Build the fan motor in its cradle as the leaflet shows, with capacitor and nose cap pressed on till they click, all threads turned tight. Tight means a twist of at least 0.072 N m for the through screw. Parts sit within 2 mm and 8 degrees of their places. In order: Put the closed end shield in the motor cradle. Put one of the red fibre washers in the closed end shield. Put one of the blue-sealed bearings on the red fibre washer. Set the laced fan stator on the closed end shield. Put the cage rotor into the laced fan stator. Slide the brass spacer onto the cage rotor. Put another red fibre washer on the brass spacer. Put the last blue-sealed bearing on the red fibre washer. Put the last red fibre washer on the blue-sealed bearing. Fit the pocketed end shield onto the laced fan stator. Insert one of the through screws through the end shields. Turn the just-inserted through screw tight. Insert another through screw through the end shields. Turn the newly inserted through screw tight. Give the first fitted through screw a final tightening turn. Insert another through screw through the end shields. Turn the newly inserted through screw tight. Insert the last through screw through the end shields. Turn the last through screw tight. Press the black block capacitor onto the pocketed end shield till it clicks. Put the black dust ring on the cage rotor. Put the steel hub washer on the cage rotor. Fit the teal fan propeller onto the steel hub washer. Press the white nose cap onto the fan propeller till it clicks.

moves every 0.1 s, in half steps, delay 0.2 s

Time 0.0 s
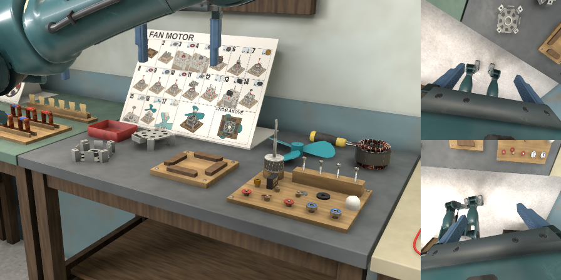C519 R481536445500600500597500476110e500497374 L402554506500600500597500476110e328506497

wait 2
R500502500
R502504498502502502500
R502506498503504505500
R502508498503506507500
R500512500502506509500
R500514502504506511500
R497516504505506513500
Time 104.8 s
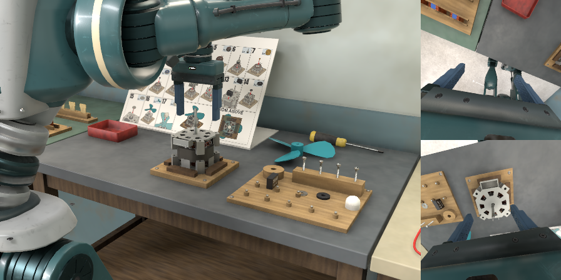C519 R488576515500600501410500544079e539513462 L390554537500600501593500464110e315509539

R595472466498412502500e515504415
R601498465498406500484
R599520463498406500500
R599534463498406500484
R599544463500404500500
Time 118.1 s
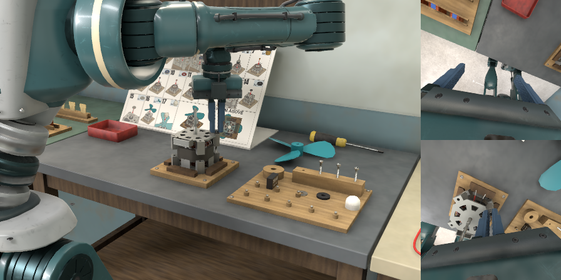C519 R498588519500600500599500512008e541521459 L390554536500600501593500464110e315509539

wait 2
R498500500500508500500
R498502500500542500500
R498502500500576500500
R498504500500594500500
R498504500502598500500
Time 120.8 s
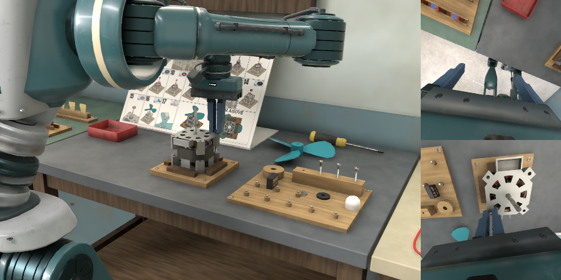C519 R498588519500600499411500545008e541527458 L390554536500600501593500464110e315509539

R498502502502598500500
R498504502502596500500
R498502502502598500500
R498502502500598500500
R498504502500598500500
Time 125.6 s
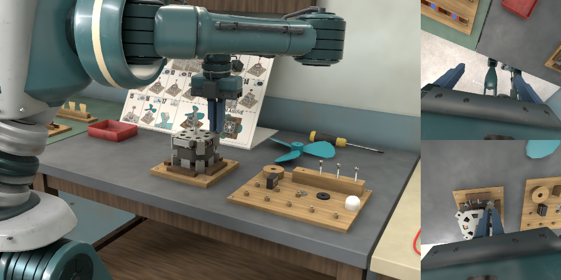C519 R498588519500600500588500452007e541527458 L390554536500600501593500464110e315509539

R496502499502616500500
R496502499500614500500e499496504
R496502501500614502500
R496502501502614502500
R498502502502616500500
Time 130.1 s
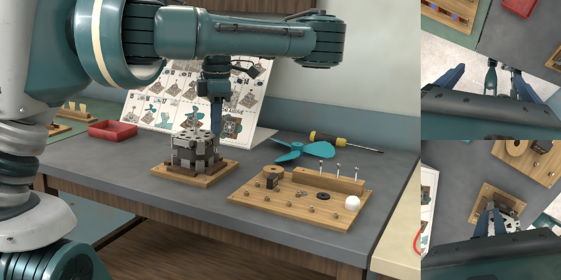C519 R498588519499600500525500403013e541528457 L390554536500600501593500464110e315509539

R500500500500386500500
R500500500500386500500
R500500500498386500500e499494504
R500500500498402500487
R500500500500480500500
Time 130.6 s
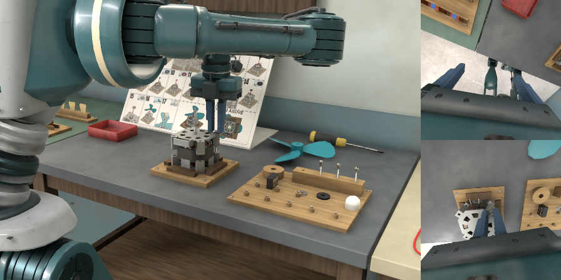C519 R498588519500600500596500473013e541527458 L390554536500600501593500464110e315509539

R500500500500562500500
R498500500500604500500e500500502
R498500500502614500500
R498500500502616500500
R498500500500614500500
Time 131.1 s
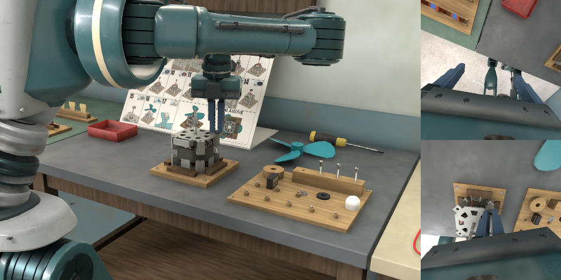C519 R498588519500600500596500472007e541527458 L390554536500600501593500464110e315509539

R498500500500614500500e500498502
R498500500502614500500
R498500500502614500500
R498500500502614500500
R498500500500614500500
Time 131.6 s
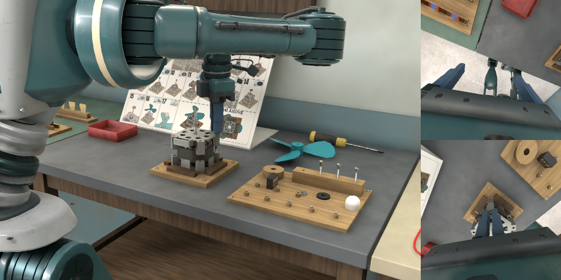C519 R498588519500600500524500403007e541527458 L390554536500600501593500464110e315509539

R498500500500614500500
R498500502502612500500e500500500
R498500502502612500500
R498500502502614500500
R498500502502614500500
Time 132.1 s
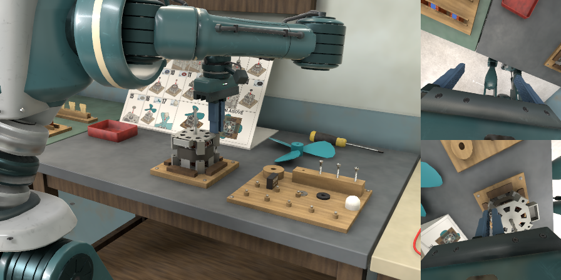C519 R498588519500600500428500430007e541528458 L390554536500600501593500464110e315509539

R498500502502614498500e500502500
R498500502500614498500
R498500502500614500500
R498500502502614500500
R498500502502614500500e500498500
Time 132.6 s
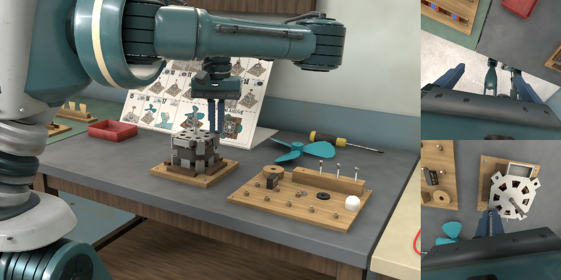C519 R498588519500600500404500527007e541529457 L390554536500600501593500464110e315509539

R498500502502614500500
R498500500502614500500
R498500500502614500500
R498500500500612500500
R498500500500606500500
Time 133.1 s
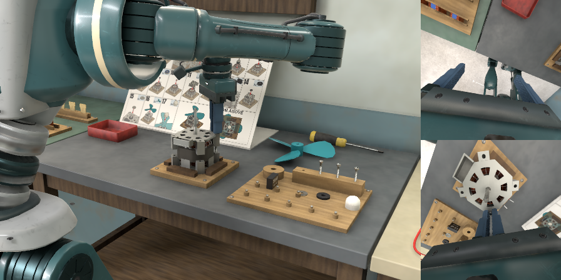C519 R498588519500600500474500597007e541530457 L390554536500600501593500464110e315509539

R498500500500568500500e500498502
hold
hold
hold
R498500500500454502510
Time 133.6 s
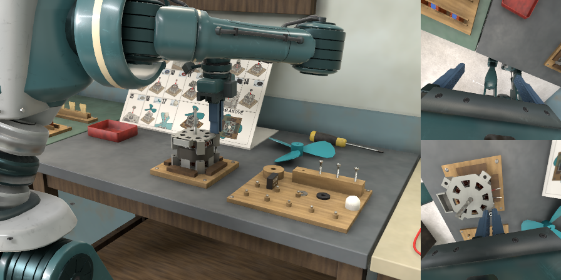C519 R498588519500600500544500590007e540531457 L390554536500600501593500464110e315509539

R498500500500408502506
R500500500500386500500
R502500500500384500500
R500500500500386500500e500494502
R500500500500388500500
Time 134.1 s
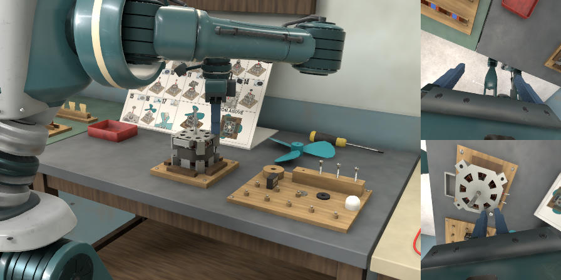C519 R498588519500600500493500600017e540531457 L390554536500600501593500464110e315509539

R500500500500386500500
R500500500498386500500
R500500500498386500500e499494504
R500500500500386502500
R500500500500386502500
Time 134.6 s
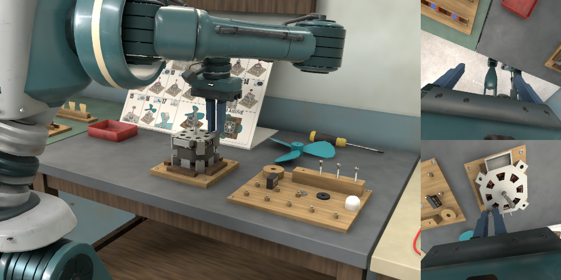C519 R498588519500600500410500544013e541530457 L390554536500600501593500464110e315509539

R500500500500386500500
R500500500500388500500e500494502
R500500500500386500500
R500500500498386500500
R500500500498386500500
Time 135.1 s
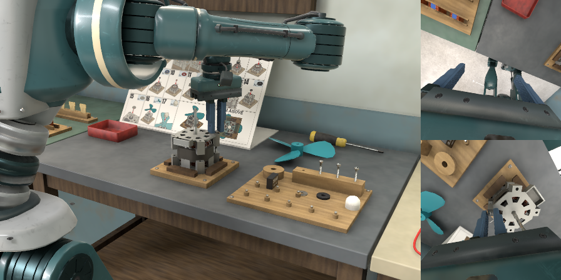C519 R498588519500600500416500445013e541529457 L390554536500600501593500464110e315509539

R500500500500386502500
R500500500500386502500e503490496
R500500500500386500500
R500498500500386500500
R500500500498386500500
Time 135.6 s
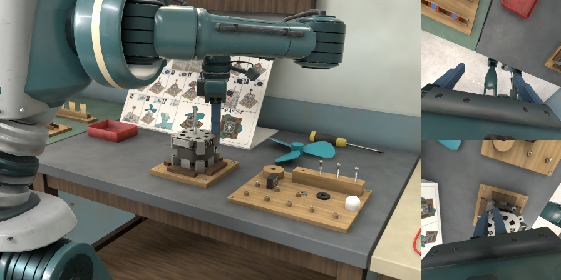C519 R498588519500600500505500400013e541527457 L390554536500600501593500464110e315509539

R502500500498386500500
R500500500500386500500
R500500500500388500500e500494500
R500500500498386500500
R500500500498400500487
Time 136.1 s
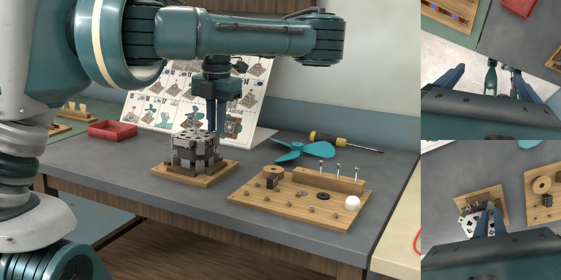C519 R498588519500600500589500454013e541527458 L390554537500600501593500464110e315509539

R500500500500478500500
R500500500500562500500
R498500500500606500500e500500502
R498500500502614500500
R498500500502614500500
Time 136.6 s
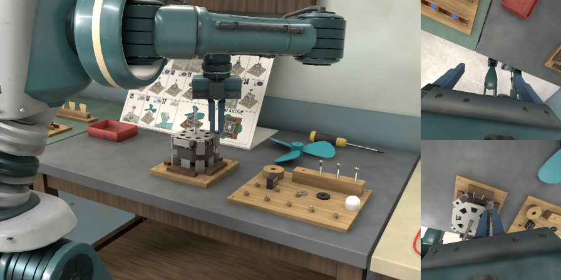C519 R498588519500600500600500492007e541527458 L390554536500600501593500464110e315509539

R498500500502614500500
R498500500500614500500e500500502
R498500500500614500500
R498500500502614500500
R498500500502614500500
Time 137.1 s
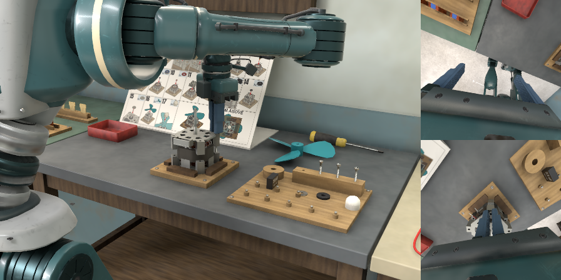C519 R498588519500600500543500410007e541527458 L390554536500600501593500464110e315509539

R498500500502614500500
R498500502500614500500e500500502
R498500502500614500500
R498500502502614500500
R498500502502614500500
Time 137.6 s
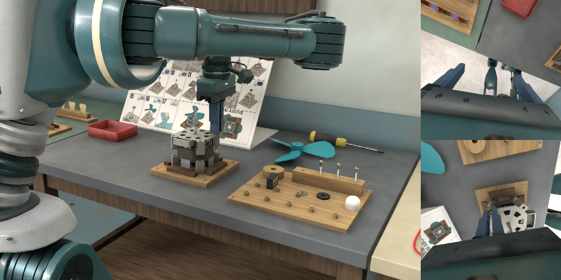C519 R498588519500600500444500417007e541528458 L390554536500600501593500464110e315509539

R498500502502614500500e500500500
R498500502502614498500
R498500502502614498500
R498500502500614500500
R498500502500614500500
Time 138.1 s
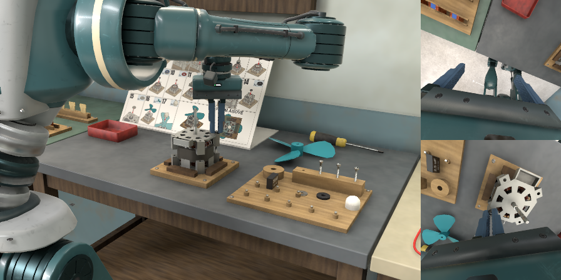C519 R498588519500600500400500506007e541529457 L390554536500600501593500464110e315509539

R498500502502614500500e500502498
R498500502502612500500
R498500502502612500500
R498500502502614500500
R498500502502614500500e500500500
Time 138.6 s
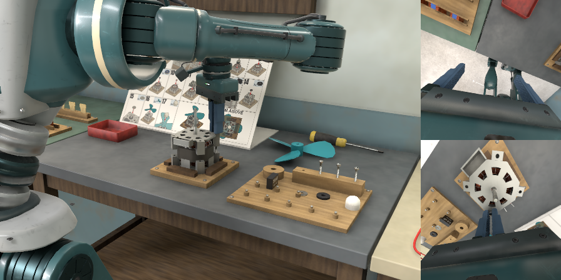C519 R498588519500600500454500589007e540530457 L390554536500600501593500464110e315509539

R498500500500606500500
R498500500500568500500
R498500500500526500500
hold
hold
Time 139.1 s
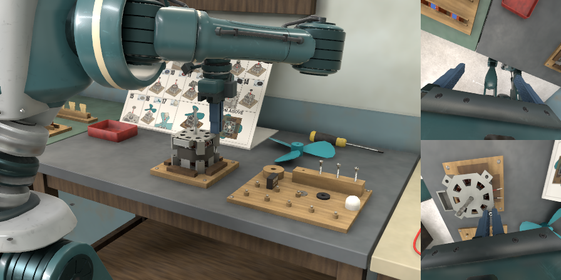C519 R498588519500600500542500591007e540531457 L390554536500600501593500464110e315509539

R498500500500498500510
R498500500500498500509
hold
hold
R502498500
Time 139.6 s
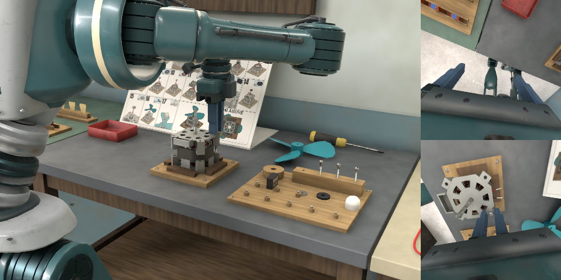C519 R498588519500600500544500590016e540531457 L390554536500600501593500464110e315509539

R502488500
R507476497500496500506
R525468487500478500500
R550466474500458500500
R578472459500438502500
R596480448500424502500
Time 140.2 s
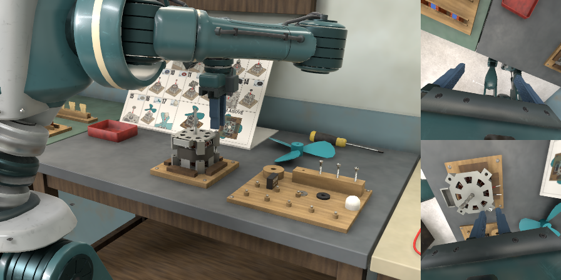C519 R500584518500600500538500593022e541529455 L390554537500600501593500464110e315509539

R605488444500418500500
R605494444498414500500
R605502444498412500500
R605506446498414500500
R605512446500414500500
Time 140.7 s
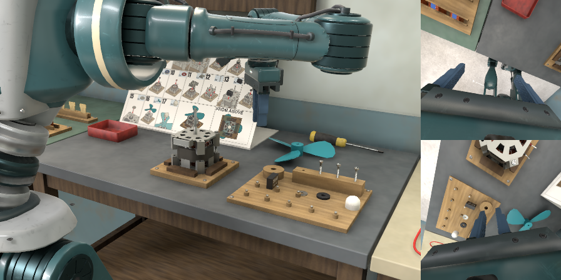C519 R525579506500600500472500596022e544525433 L390554536500600501593500464110e315509539

R599520447500418500500
R578530457500434500500
R555536470500454500500
R530534484500476498500
R509528494500490498500
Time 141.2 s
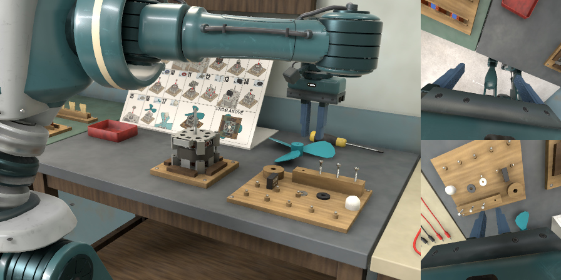C519 R551583493499600500416500554022e542524418 L390554536500600501593500464110e315509539

R500516500
hold
hold
hold
hold
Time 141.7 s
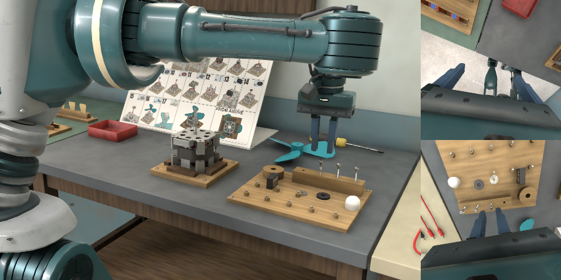C519 R555589491500600500410500544022e542524417 L390554536500600501593500464110e315509539

R500508500
R500516500
R500522500
R500524500
R500522500
R500516500
R500508500
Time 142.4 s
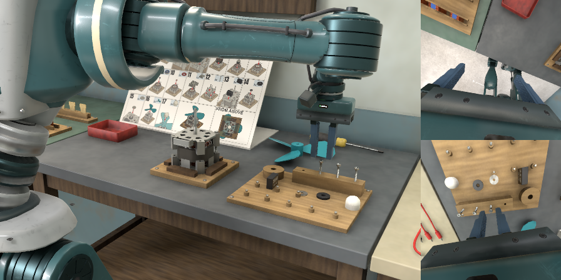C519 R555593491500600500410500544022e542525418 L390554536500600501593500464110e315509539

hold
hold
R500500500500500500478
hold
hold
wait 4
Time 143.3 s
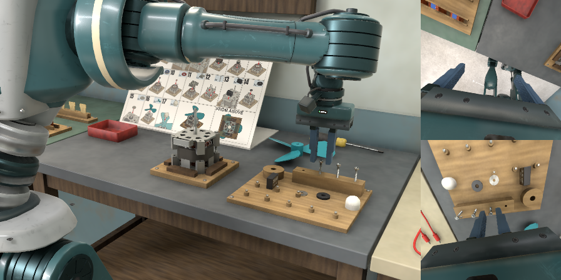C519 R555596491500600500410500544022e542525418 L390554536500600501593500464110e315509539

hold
hold
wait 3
R500488500
R500470500
R500446500
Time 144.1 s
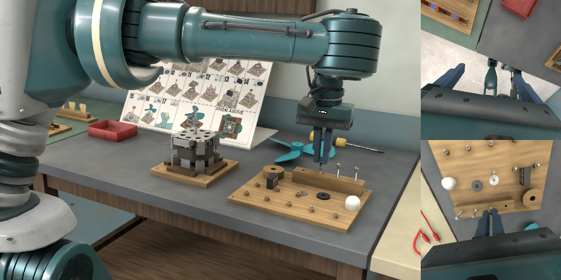C519 R555596491500600500410500544008e542525418 L390554536500600501593500464110e315509539

R498428500
R484422501500490500500
R463428501498478502500
R430442502498458502500
R402454502500442500500
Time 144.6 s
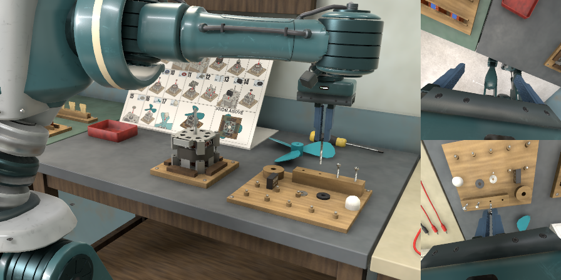C519 R553581491500600501409500541008e542523416 L390554536500600501593500464110e315509539

R384468507500432500500
R381476512500428502500
R381484521498424502500e511498547 Le500502500
R380488529500424502500e513496566
R381490535500424502500
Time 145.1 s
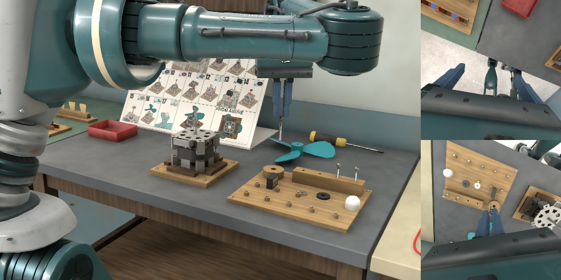C519 R529570491501600500400501491008e542523418 L390554536500600501593500464110e315509539

R382494539500424502500
R387498544500424502500
R390500551500426502500
R395502554500428502500e478498630
R405504556500434502500
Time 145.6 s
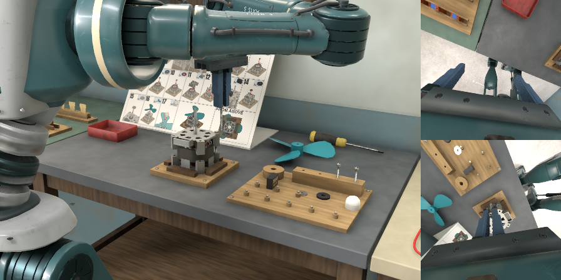C519 R497567500501600500430500429008e544523442 L390554536500600501593500464110e315509539

R425506548500448500500
R446510536502462500500
R472516519502480502500
R491520506
R500514502
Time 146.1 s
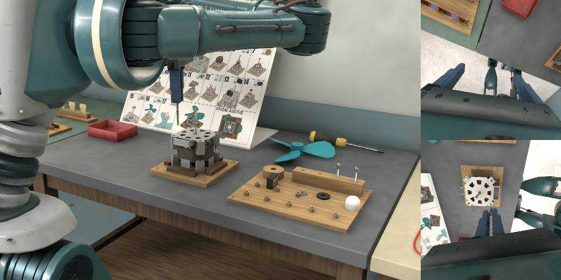C519 R475569512501600500477500403008e536524470 L390554537500600501593500464110e315509539

R502506500500500500500
hold
hold
hold
hold
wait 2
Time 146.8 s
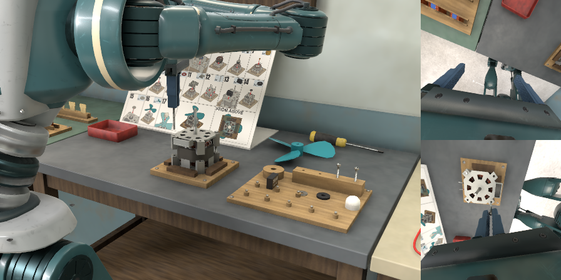C519 R474571513500600500480500402008e535525471 L390554536500600501593500464110e315510539

hold
R498502500
R498506500
R498510500
R498510498
R500508498
R502508500
R502508500
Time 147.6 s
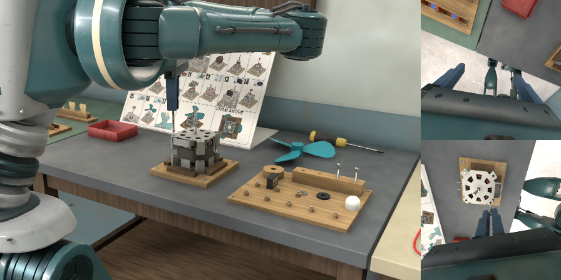C519 R473573513500600500480500402008e535526471 L390554536500600501593500464110e315510539

R502506498
R502506498
R500510500
R500512500
R500512500
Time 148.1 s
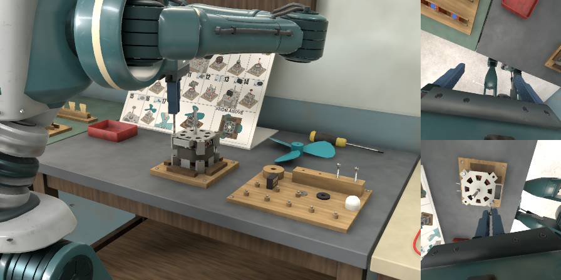C519 R474575512500600500480500402008e536527470 L390554536500600501593500464110e315510539

R500510500
R498510500
R498510500
R500512500
R500512500
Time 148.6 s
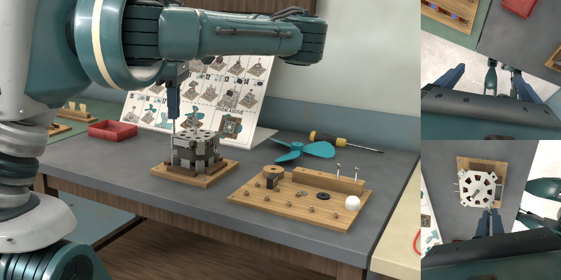C519 R474578512500600500479500402008e536528470 L390554536500600501593500464110e315510539

R500510500
R500510500
R500510500
R500512500
R500512500
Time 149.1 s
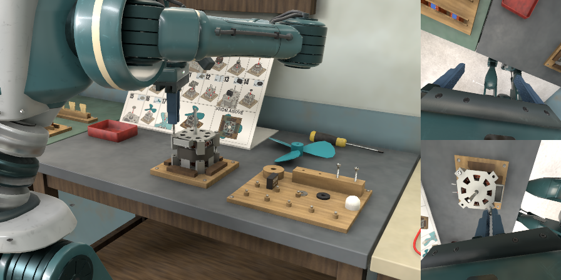C519 R474581512500600500479500402008e536530470 L390554536500600501593500464110e315510539

R500512500
R500510500
R500510500
R500510500
R500510500
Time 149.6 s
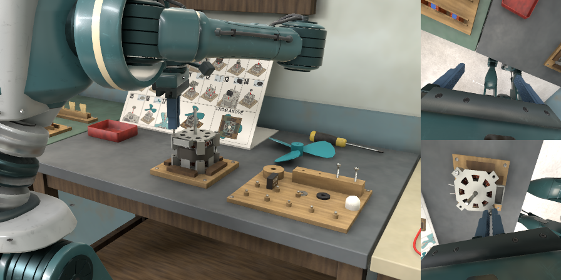C519 R474584512500600500479500402008e535531470 L390554536500600501593500464110e315510539

R500510500
R500512500
R500512500
R500512500
R500510500
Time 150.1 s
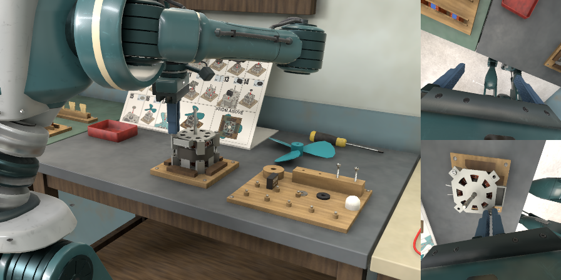C519 R474587513500600500479500402008e535533470 L390554536500600501593500464110e315510539

R500500500
hold
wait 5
R498500500500524500500
R498502500500564500500
R498502500500590500500
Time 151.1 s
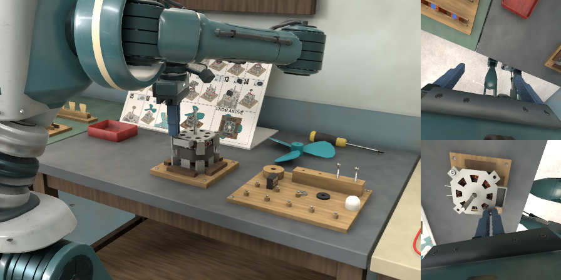C519 R474588513500600500479500402008e535533470 L390554536500600501593500464110e315510539

R498504500500598500500
R498502500500598500500
R498502500500598500500
R498502500500598498500
R498504500500598498500
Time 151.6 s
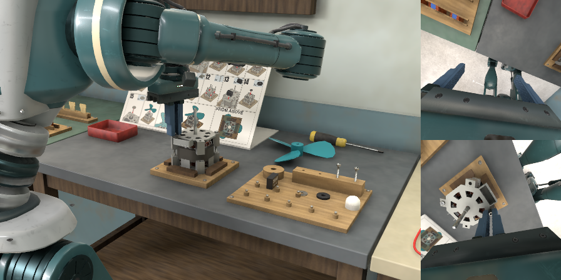C519 R474588513500600500419500442008e535535469 L390554536500600501593500464110e315510539

R498504500502598500500
R498502500502580500500
R498502500500544500500
hold
hold
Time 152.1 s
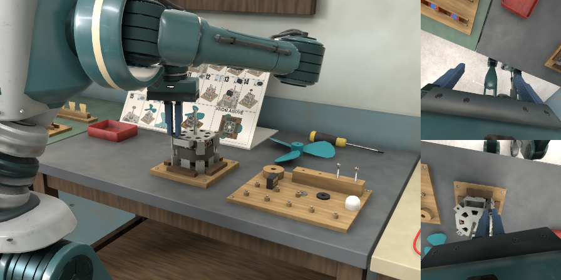C519 R474588513500600500402500522008e535538469 L390554536500600501593500464110e315510539

R500500500
hold
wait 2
R498500500500454500510
R498502500500408500505
R498500498500388500500
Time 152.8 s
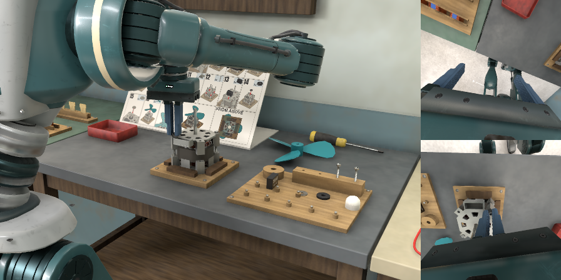C519 R474588513500600500403500525008e535538469 L390554536500600501593500464110e315510539

R500498498498388500500
R500498500498386500500
R500500502498386502500
R500498500500386502500
R500498498500400500487e502486500
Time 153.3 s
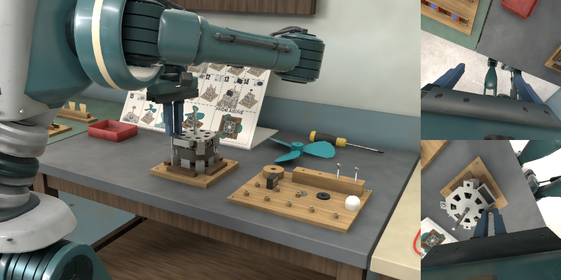C519 R474588512500600500427500431013e535537470 L390554536500600501593500464110e315510539

R500500498500478500500
R498500500500562500500
R498500500500606500500
R498500500500614500500
R498500500500616500500
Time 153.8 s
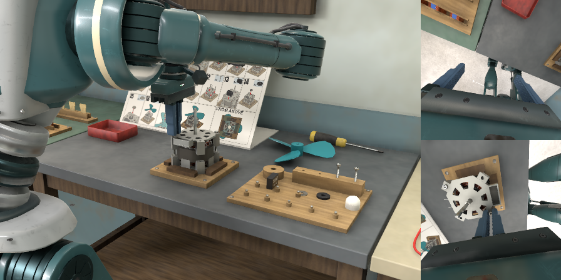C519 R474588513500600500443500418008e535535469 L390554537500600501593500464110e315509539

R498500500502616500500e500506498
R498502500502616500500
R498502500500598500510
R498502500500520500505
R500500500500438500500
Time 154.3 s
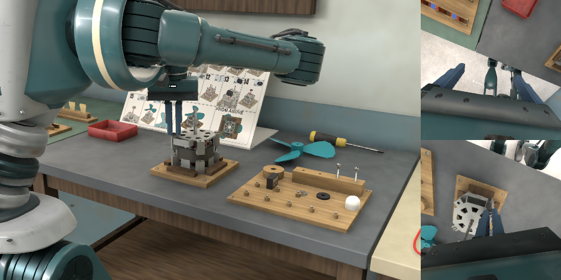C519 R474588513500600500400500508008e535538469 L390554536500600501593500464110e315510539

R500498500500396500500
R500500500500388500500
R500500500498386500500e504486501
R500500500498386500500
R500498500500386500500
